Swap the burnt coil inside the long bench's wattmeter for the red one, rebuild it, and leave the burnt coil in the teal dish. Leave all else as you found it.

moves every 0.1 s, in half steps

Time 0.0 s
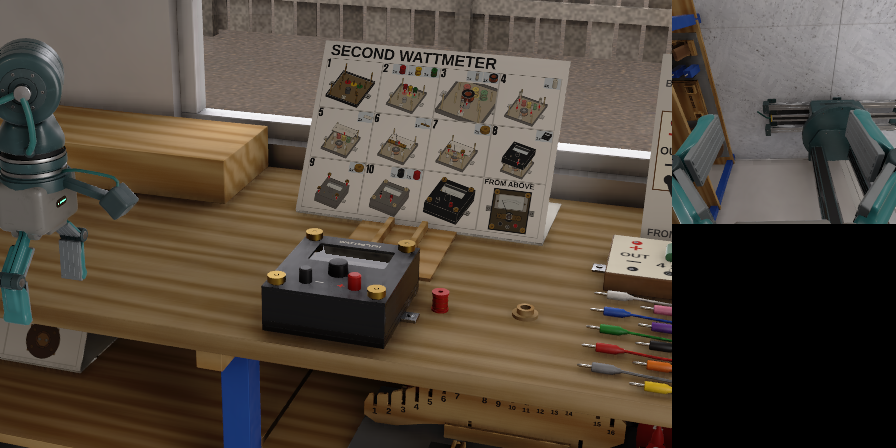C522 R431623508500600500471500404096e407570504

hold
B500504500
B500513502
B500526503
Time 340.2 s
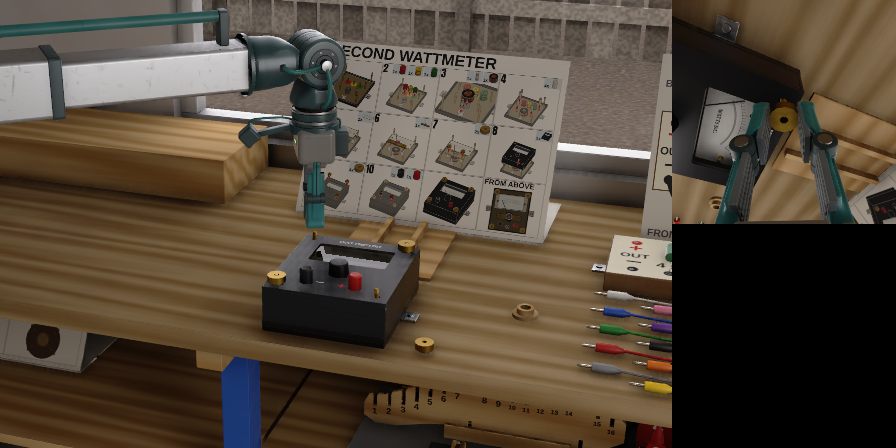C522 R496646628500600500487500599022e474590619

R501506499
R500502500
hold
hold
R500504500
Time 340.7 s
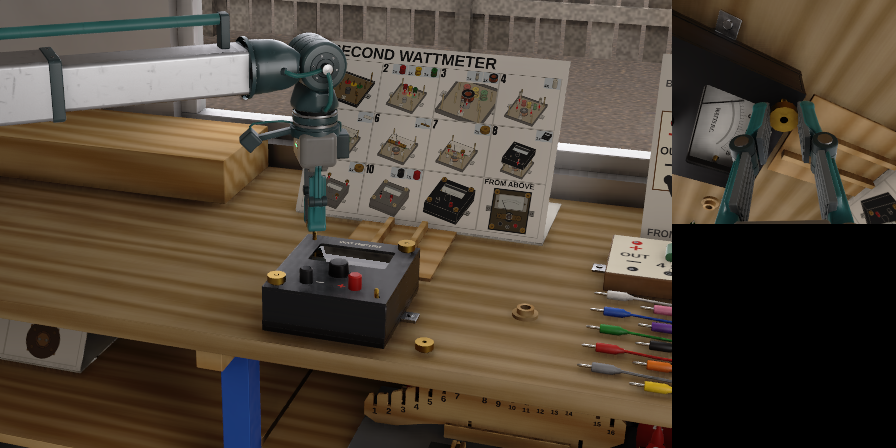C522 R497648628500600500482500598022e474591619

R500506500
R500510500
R500512500
R500516500
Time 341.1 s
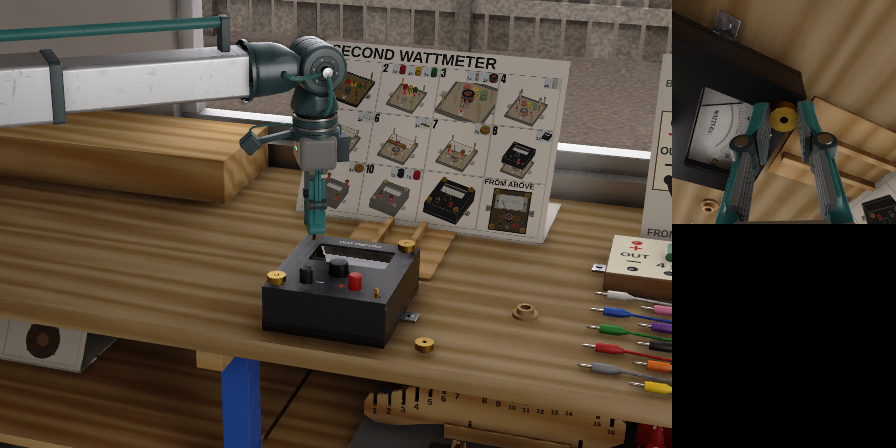C522 R496649628500600500482500598022e474592619

R500518500
R500514500
hold
R500504500
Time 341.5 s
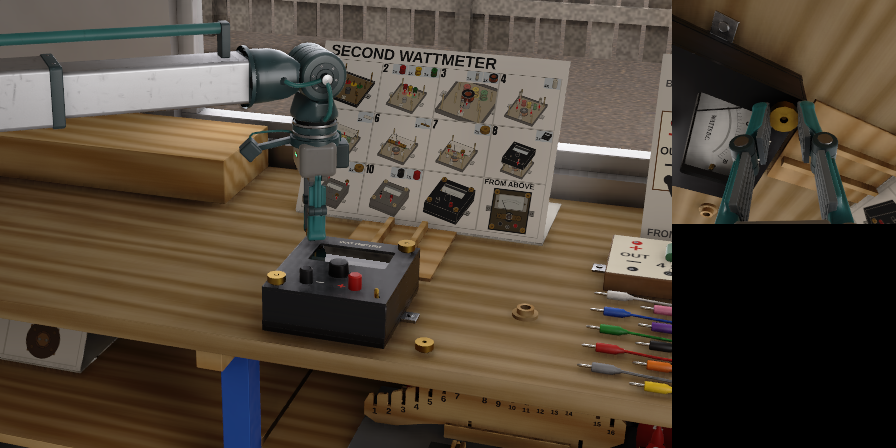C522 R496651628500600500482500598022e474594619

hold
hold
R500504500500548500500
R500504500500598500500
R500504500500640500500
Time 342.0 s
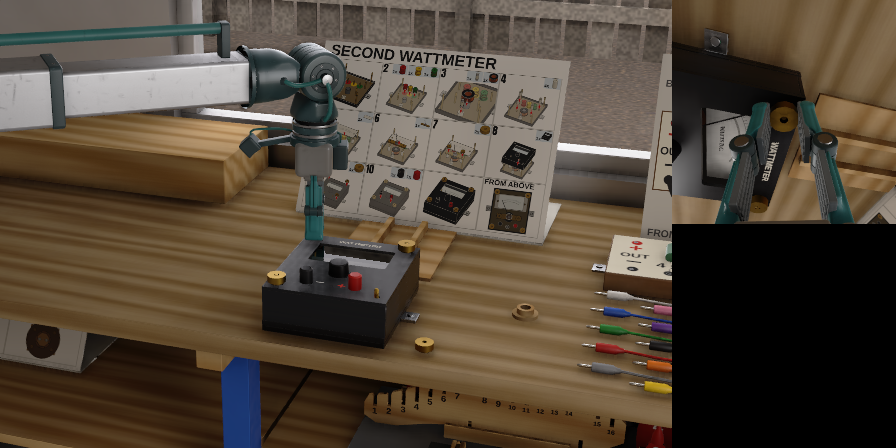C522 R496651628500600500513500599022e474594619

R500504500500654500500
R500504500500658500500
R500504500500658500500
R500504500500658500500
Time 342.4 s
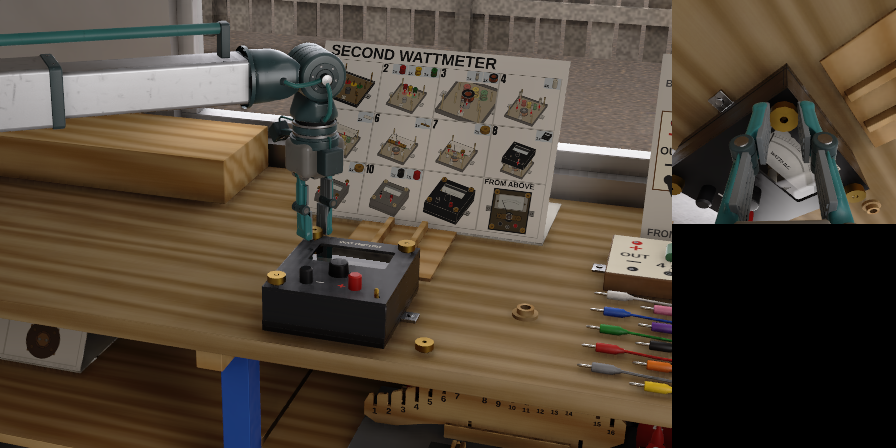C522 R496651628500600500579500561022e474594619

R500504500500658500500
R500504500500658500500
R500504500500658500500
R500504500500656500500
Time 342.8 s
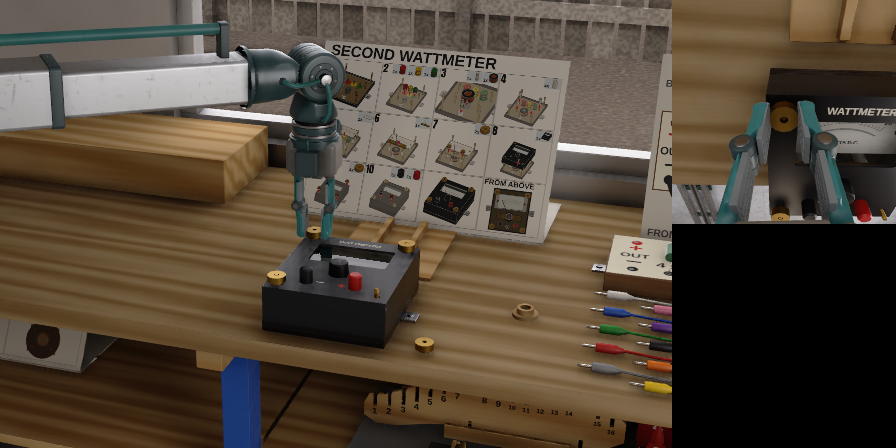C522 R496651628500600500594500466022e473594618

R500504500499656501500
R500504500499658501500
R500504500500658500500
R500504500500658500500
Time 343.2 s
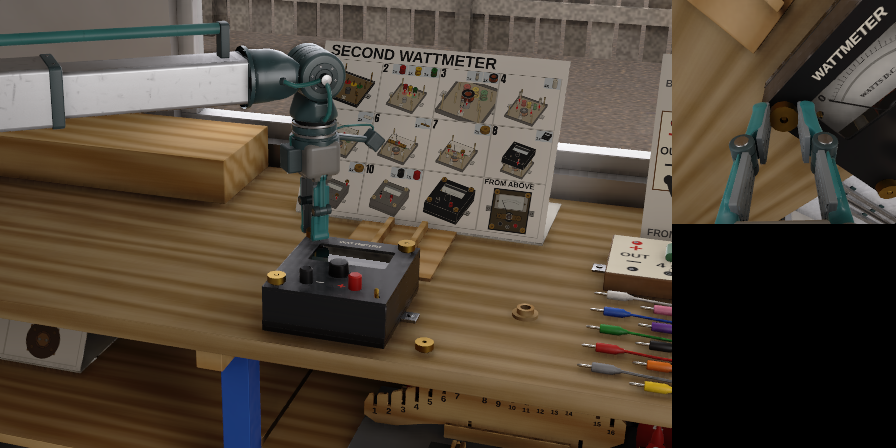C522 R496651628500600500532500405022e473594619

R500502500500658500500
R500502500500658500500
R500502500500658500500
R500502500500658500500
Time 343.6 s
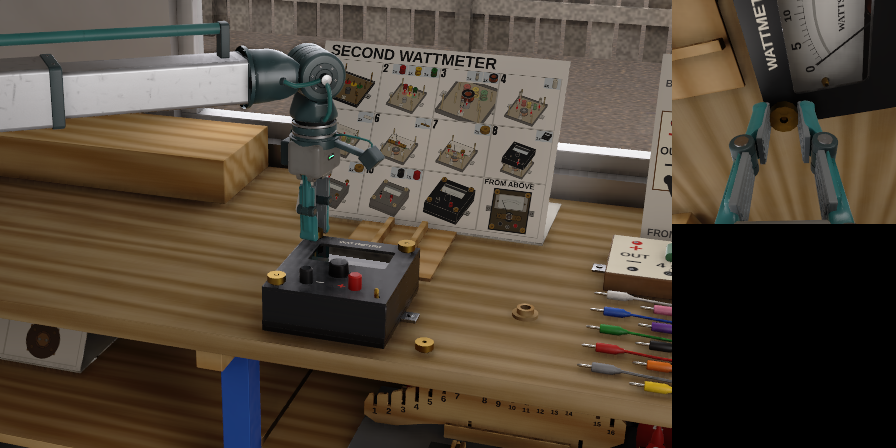C522 R496651628500600500455500410022e473594619

R500502500500656500500
R500502500500656500500
R500502500500656500500
R500502500500656500500
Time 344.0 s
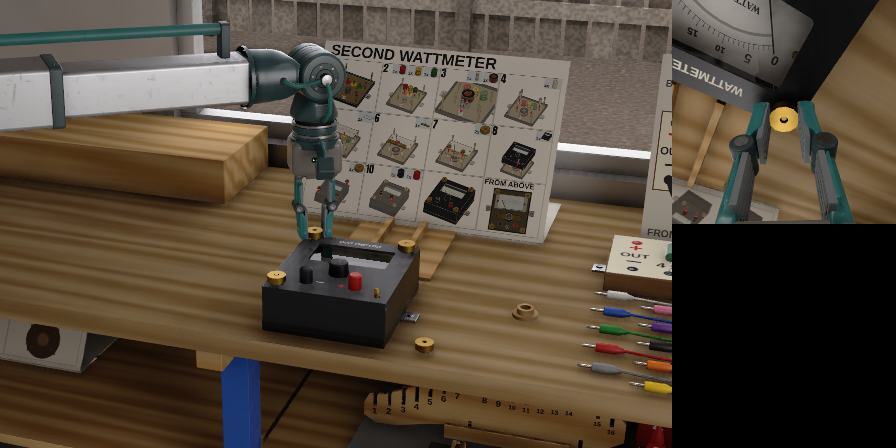C522 R496651628500600500401500490022e474594619

R500502500500656500500
R500502500500656500500
R500502500500650500511
R500502500500612500500
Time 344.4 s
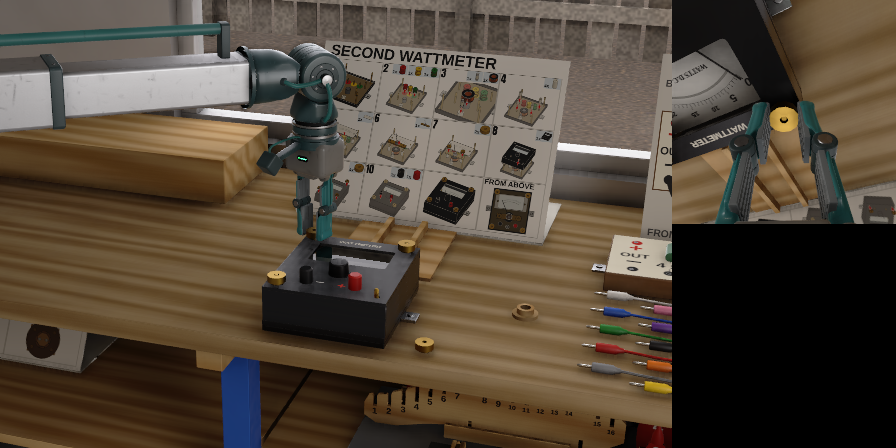C522 R496651628500600500428500570022e474594619

R500502500500558500500
R500502500500478500500
R500500500500412500500
R500500500500368500500
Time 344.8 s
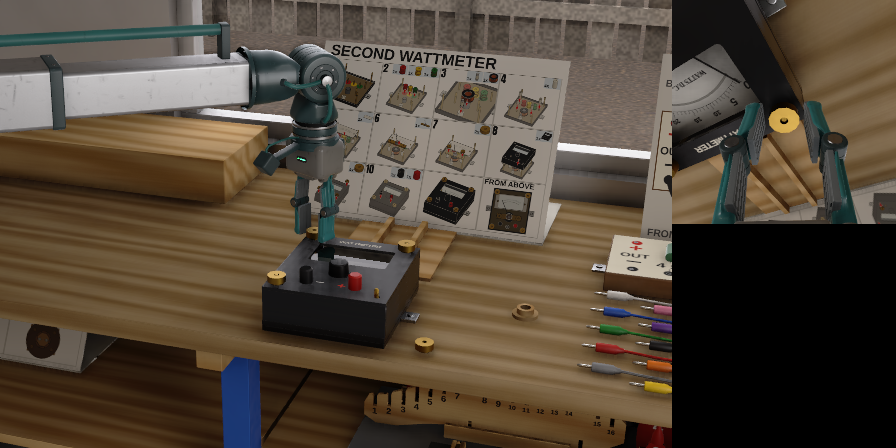C522 R496652628500600500426500568033e474594619

R500500500500350500500
R500500500500344500500
R500500500500344500500
R500500500500344500500
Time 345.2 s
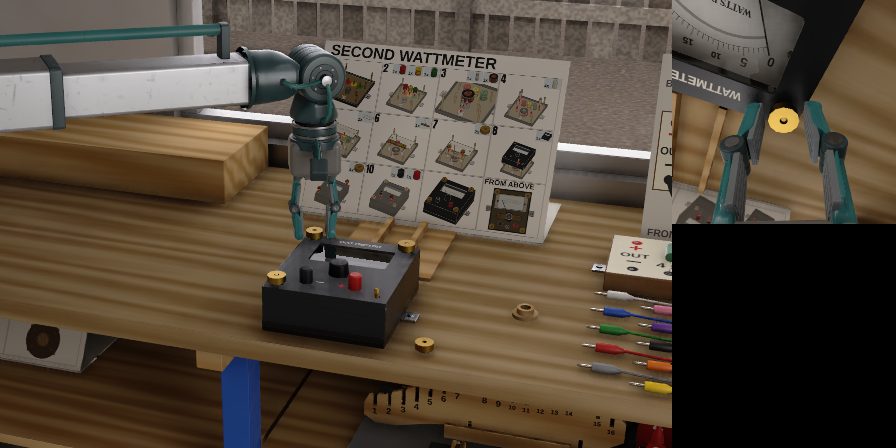C522 R496652628500600500403500476033e473594619

R500500500500344500500
R500500500500344500500
R500500500500344500500
R500500500500344500500
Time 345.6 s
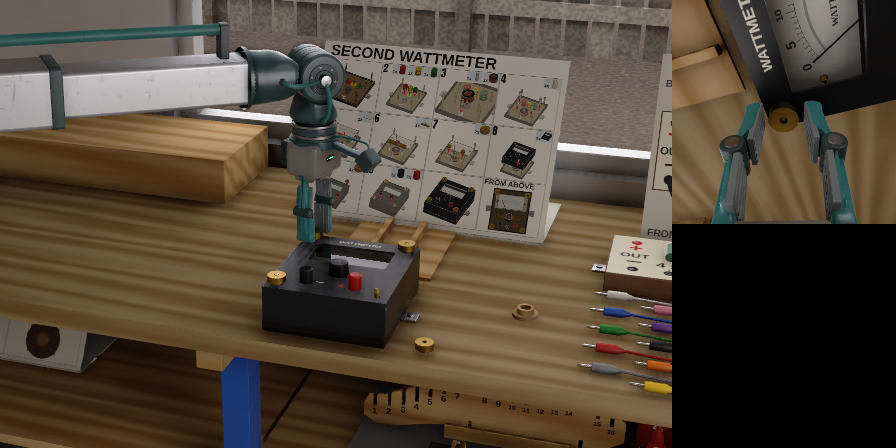C522 R496652628500600500458500409033e473594619

R500500500500342500500
R500500500500342500500
R500500500500344500500
R500500500500344500500
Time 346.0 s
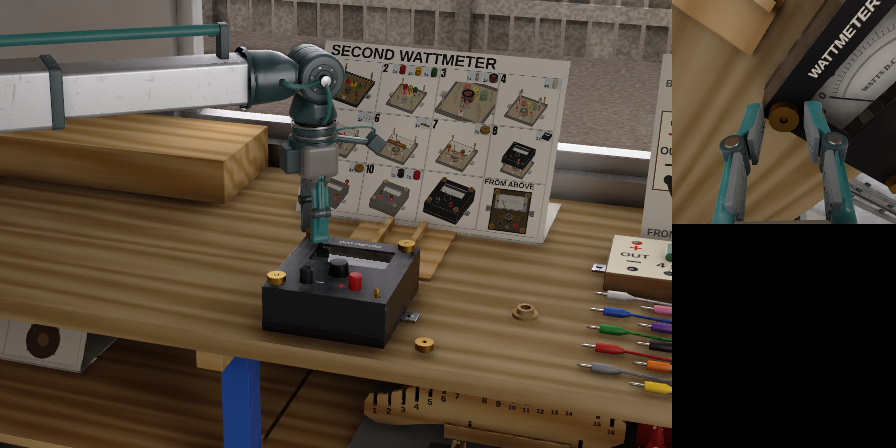C522 R496652628500600500545500410033e473594619

R500500500500344500500
R500500500500344500500
R500500500500344500500
R500500500500344500500
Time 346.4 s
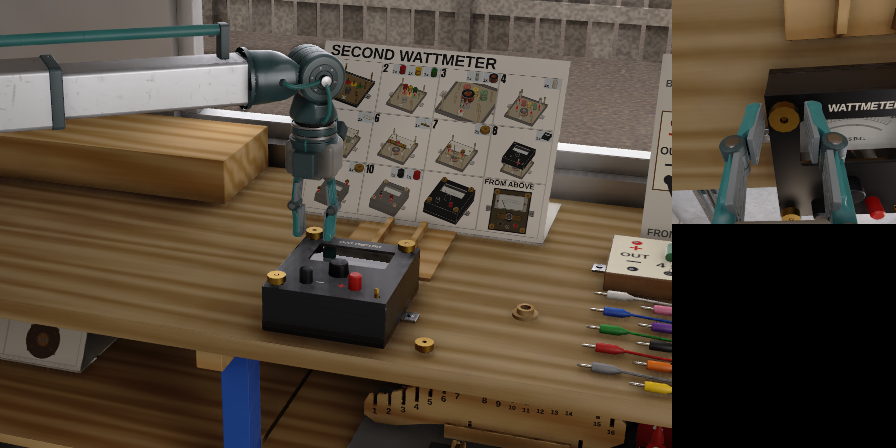C522 R496652628500600500598500479033e473594618

R500500500500344500500
R500500500500344500500
R500500500499344499500
R500500500499342499500
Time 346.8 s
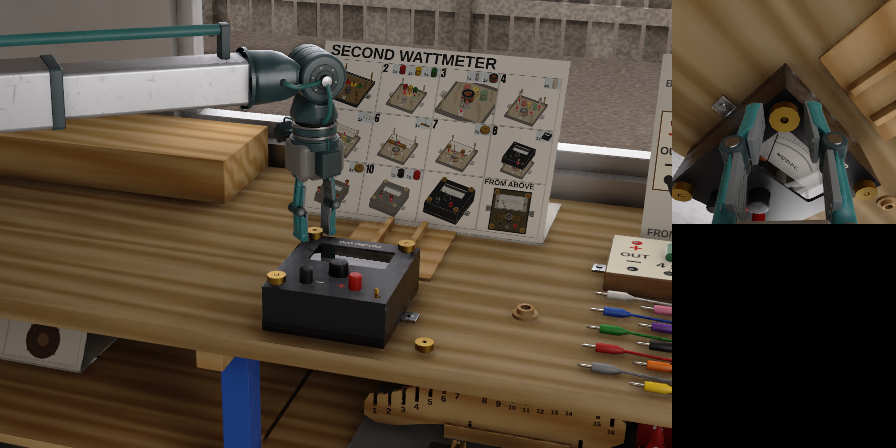C522 R496652628500600500578500563033e473594618

R500500500500350500480
R500500500500388500500
R500500500500444500500
R500500500500522500500
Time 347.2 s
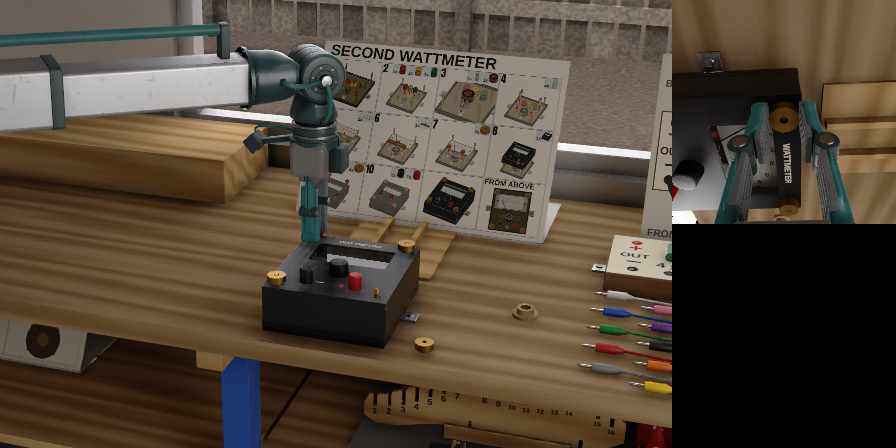C522 R496652628500600500531500595024e473594619

R500500500500590500500
R500500500500632500500
R500500500500650500500
R500500500500654500500
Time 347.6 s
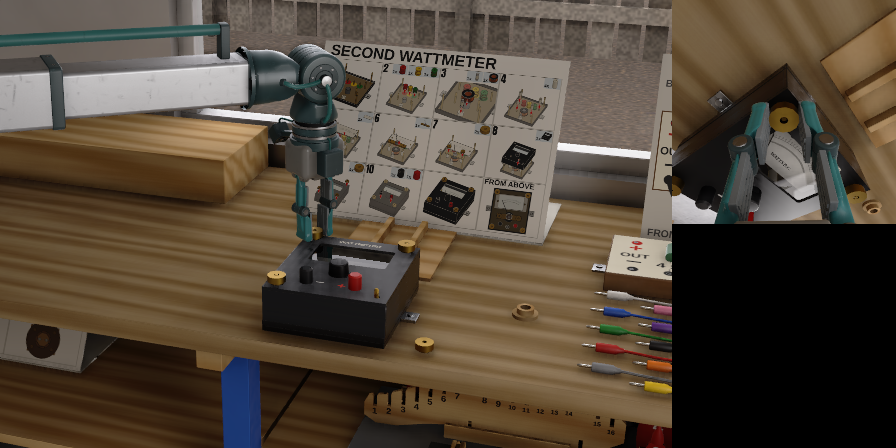C522 R496652628500600500585500552024e473594619

R500500500500656500500
R500500500500656500500
R500500500500658500500
R500500500500658500500
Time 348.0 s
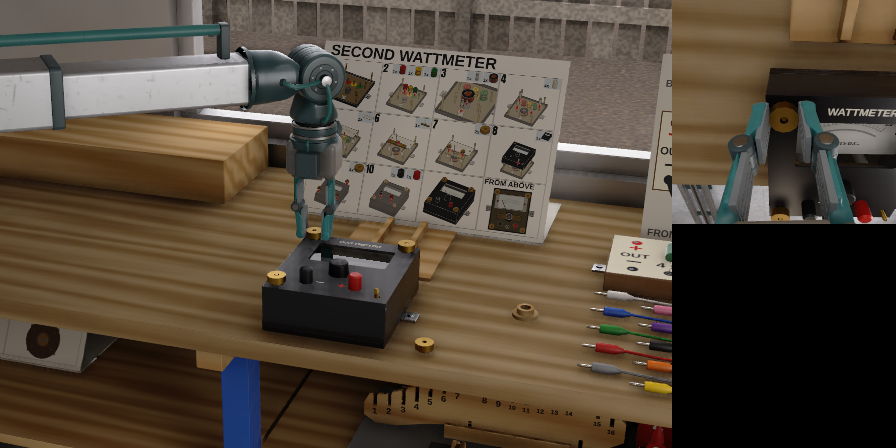C522 R496652628500600500594500466024e473594619

R500500500500658500500
R500500500500656500500
R500500500500656500500
R500500500500656500500
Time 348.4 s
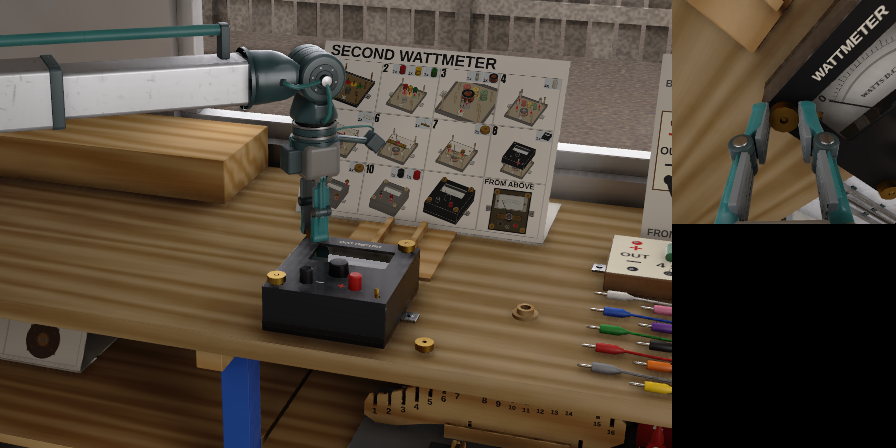C522 R496652628500600500532500405024e473594619

R500500500500656500500
R500500500500656500500
R500500500500656500500
R500500500500656500500
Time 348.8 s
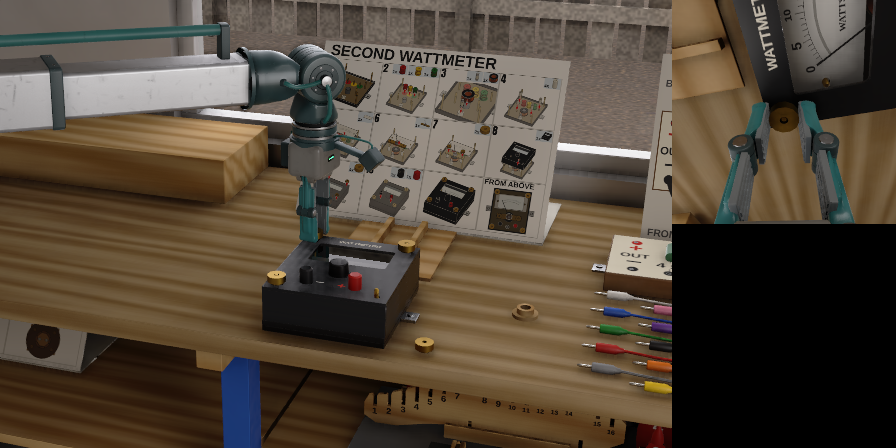C522 R496652628500600500456500410024e473594619

R500500500500658500500
R500500500500658500500
R500498500500656500500
R500498500500656500500
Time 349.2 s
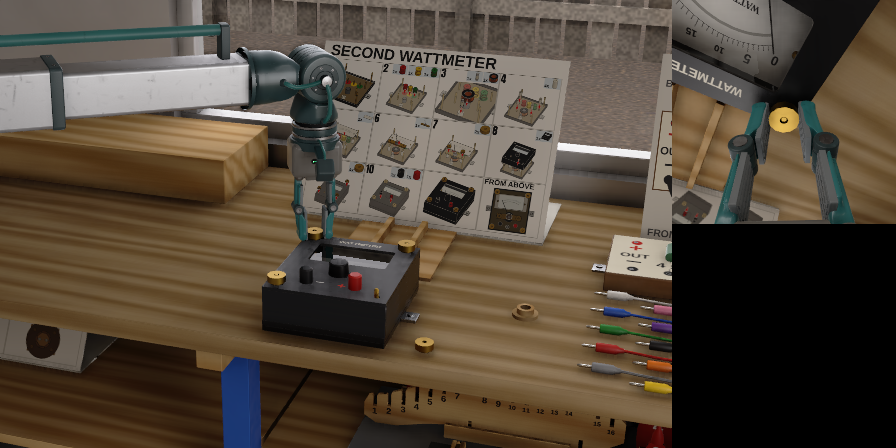C522 R496652628500600500400500490024e473594619

R500498500500656500500
R500498500500656500500
R500498500500650500510
R500498500500612500500
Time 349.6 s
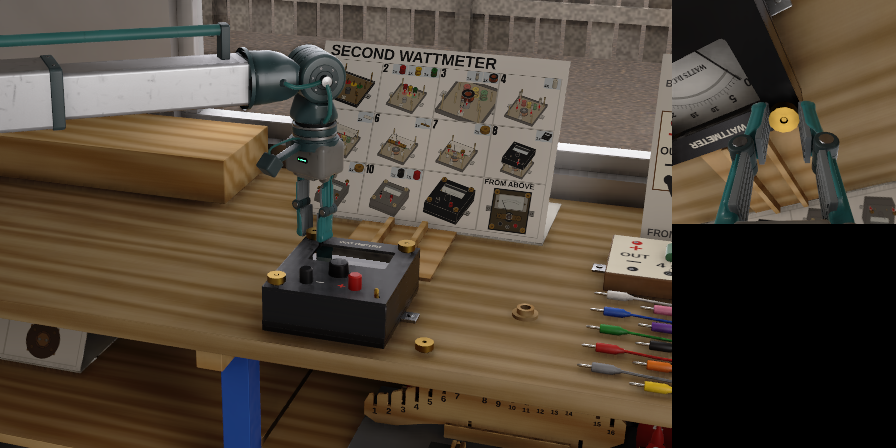C522 R496652628500600500429500570026e473594619

R500498500500566500500
hold
hold
R500500500500502500500
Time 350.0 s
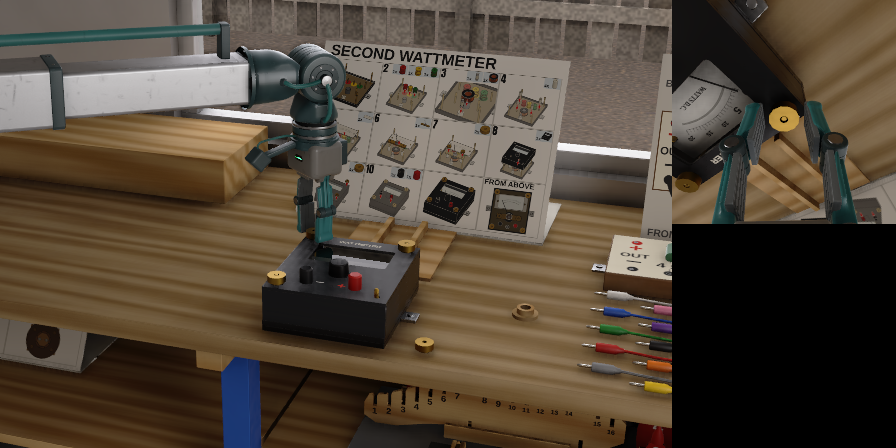C522 R496652628500600500443500582034e473594619

hold
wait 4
R500500500500450500500
R500500500500400500500
R500500500500360500500
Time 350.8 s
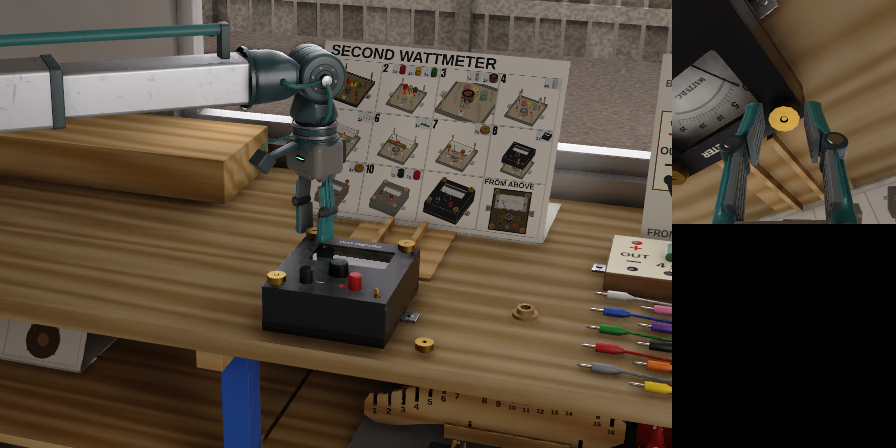C522 R497651628500600500427500568034e473594619

R500500500500348500500
R500500500500346500500
R500500500500344500500
R500500500500344500500
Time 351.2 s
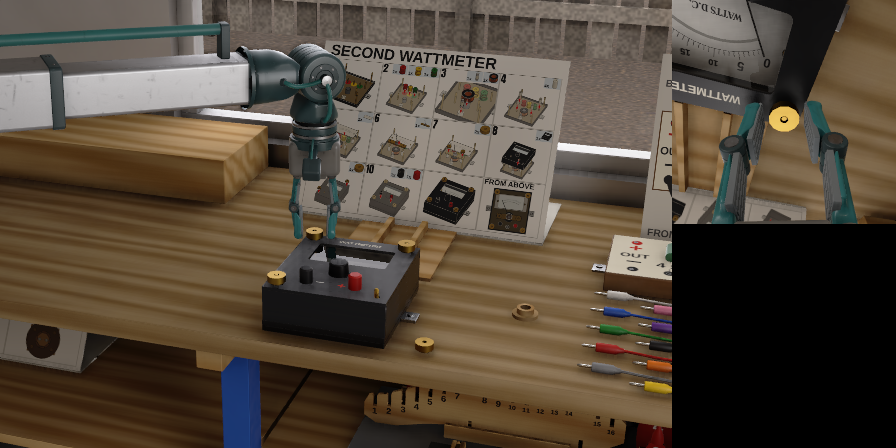C522 R496651628500600500401500488034e473594619

R500500500500344500500
R500500500500344500500
R500500500500344500500
R500500500500344500500
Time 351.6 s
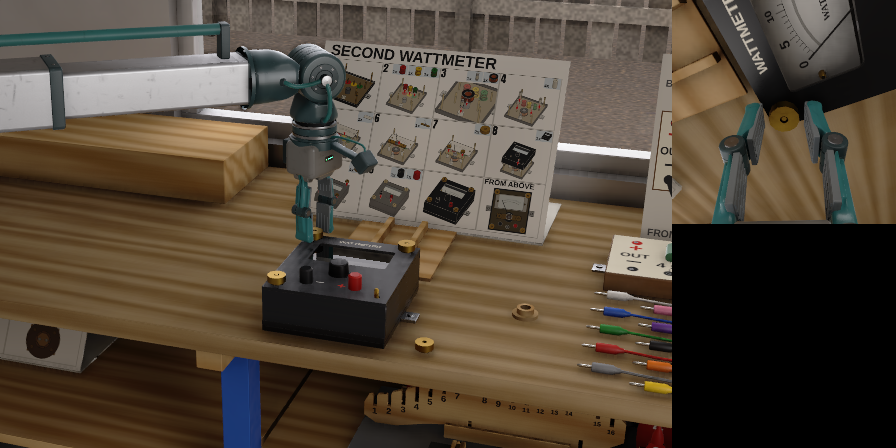C522 R496651628500600500448500415034e473594619

R500500500500344500500
R500500500500342500500
R500500500500342500500
R500500500500344500500
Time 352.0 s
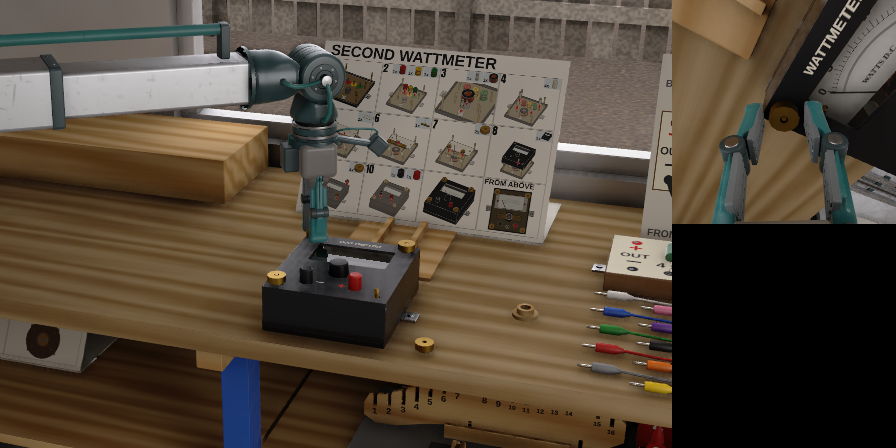C522 R496651628500600500534500406034e473594619

R500500500500344500500
R500500500500344500500
R500500500500344500500
R500500500500344500500
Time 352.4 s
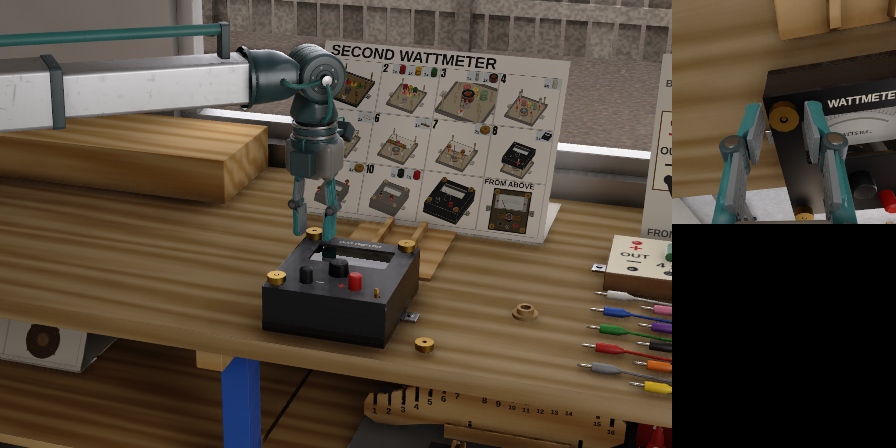C522 R496651628500600500595500468034e474594619

R500500500500344500500
R500500500500344500500
R500500500500344500500
R500500500500344500500
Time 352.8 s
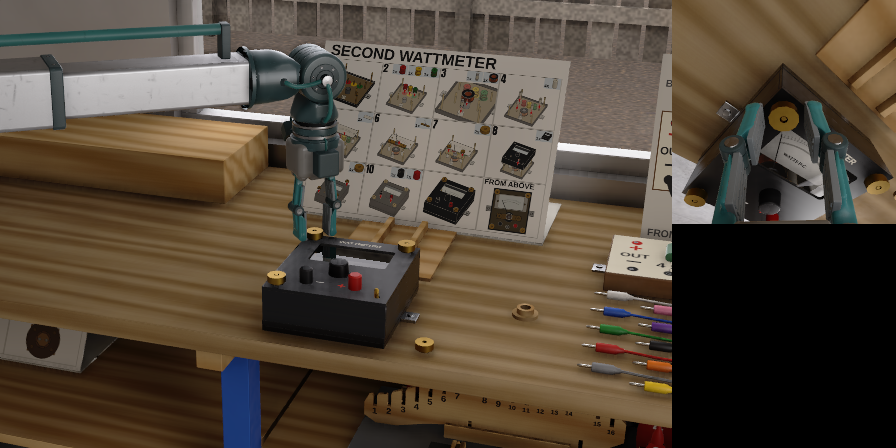C522 R496651628500600500584500554034e474594619

R500500500500350500479
R500500500500388500500
R500500500500442500500
R500500500500522500500
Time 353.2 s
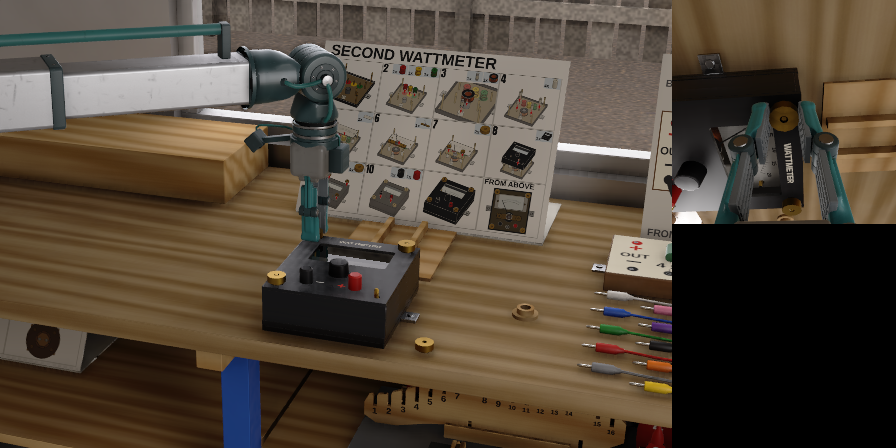C522 R496651628500600500531500595023e474594619

R500500500500590500500
R500500500500634500500
R500500500500650500500
R500500500500654500500
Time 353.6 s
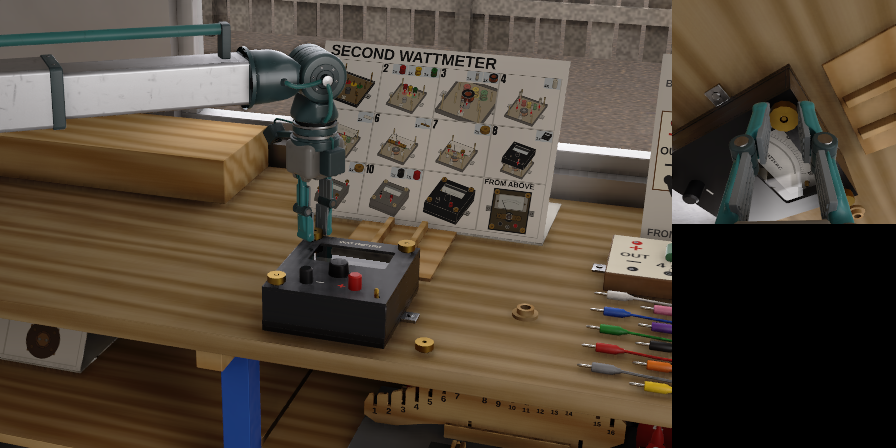C522 R496652628500600500579500561022e474594619

R500500500500656500500
R500500500500656500500
R500500500500656500500
R500500500500656500500
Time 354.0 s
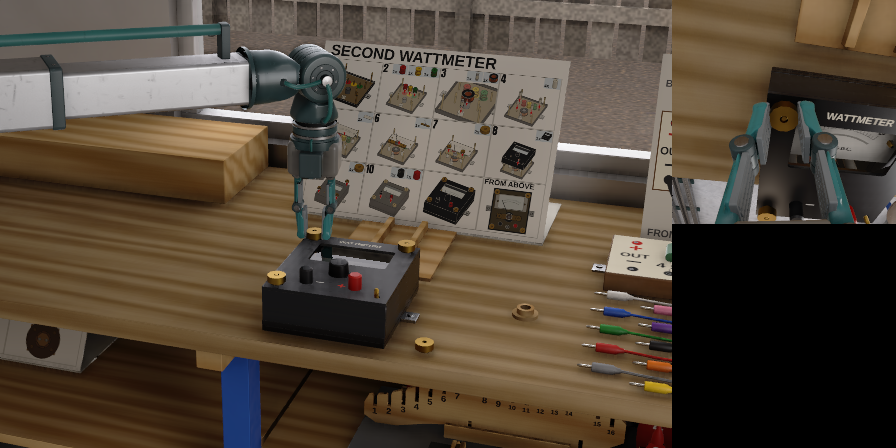C522 R496652628500600500599500487022e474594618

R500500500500656500500
R500500500500658500500
R500500500500658500500
R500500500500658500500
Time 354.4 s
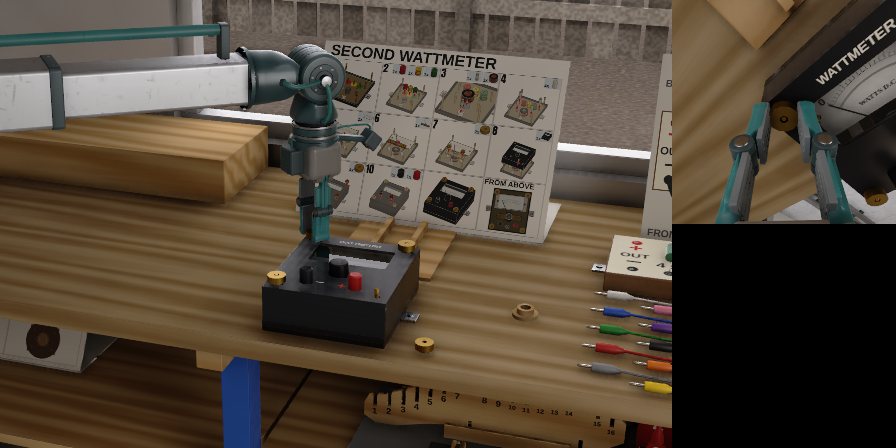C522 R496652628500600500542500409022e473594618

R500500500500656500500
R500500500500656500500
R500500500500656500500
R500500500500656500500
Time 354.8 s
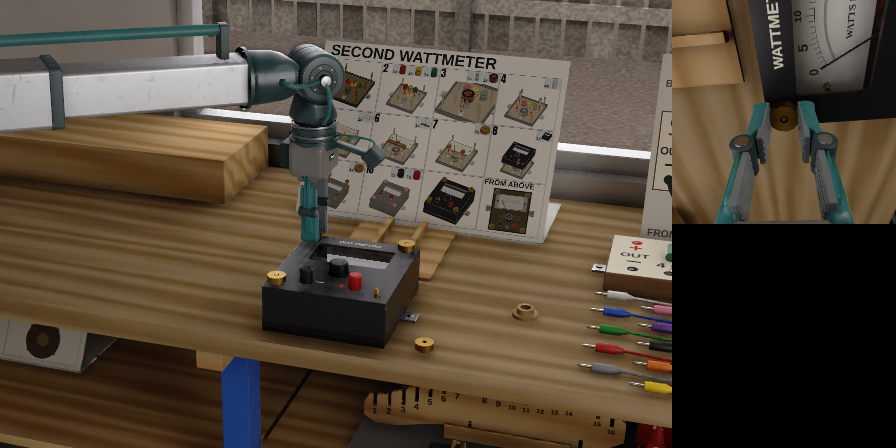C522 R496652628500600500455500411022e473594619

R500500500500656500500
R500500500500656500500
R500500500500656500500
R500500500500658500500
